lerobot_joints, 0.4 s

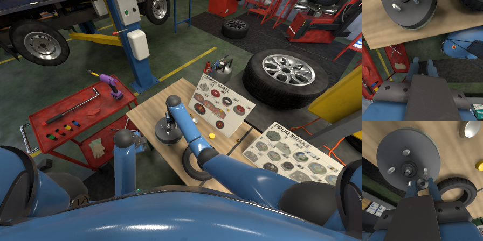R joints -31 28 77 2 -106 20, 517 58 162, -3 1 -100, 20 -98 -2, 31. L joints 2 -16 141 1 -110 -70, 355 220 219, 26 -1 -97, -90 -36 -23, 23. Torso joints 840. Base. Camera 100 2 892, 53 2 -85, 3 -100 0
{"right_j1.pos": -31.4, "right_j2.pos": 28.0, "right_j3.pos": 76.5, "right_j4.pos": 1.7, "right_j5.pos": -105.8, "right_j6.pos": 20.0, "right_grip.pos": 32, "left_j1.pos": 1.8, "left_j2.pos": -16.1, "left_j3.pos": 140.6, "left_j4.pos": 1.0, "left_j5.pos": -109.7, "left_j6.pos": -70.0, "left_grip.pos": 25, "t1.pos": 840.4, "forward.pos": 0.0, "left.pos": 0.0, "turn_left.pos": 0.0}

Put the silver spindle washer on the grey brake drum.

{"right_j1.pos": -34.4, "right_j2.pos": 35.5, "right_j3.pos": 63.2, "right_j4.pos": 1.2, "right_j5.pos": -99.3, "right_j6.pos": 19.9, "right_grip.pos": 22, "left_j1.pos": 1.7, "left_j2.pos": -16.2, "left_j3.pos": 140.7, "left_j4.pos": 1.0, "left_j5.pos": -109.7, "left_j6.pos": -69.9, "left_grip.pos": 25, "t1.pos": 840.4, "forward.pos": 0.2, "left.pos": -0.1, "turn_left.pos": 0.0}
